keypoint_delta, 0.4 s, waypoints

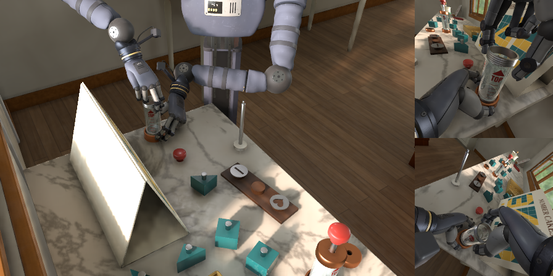R -169 655 929, -1 100 0, 61 1 -79, 60, tips 15 9 124, 24 84 126, 6 84 126, -10 40 66, -22 39 59. L -164 768 931, -65 67 -36, -44 5 89, 58, tips 16 -10 124, 24 -84 126, 6 -83 125, -10 -43 56, -22 -42 51. Base. Camera 787, 0 65 76, 100 0 0

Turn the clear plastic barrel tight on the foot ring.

R499500499473500472527500525t500499500i500500500m500501500r500500501l501499500 L500500500507499486494500513t501470495i499514499m500515496r500500500l500500500 B500500500
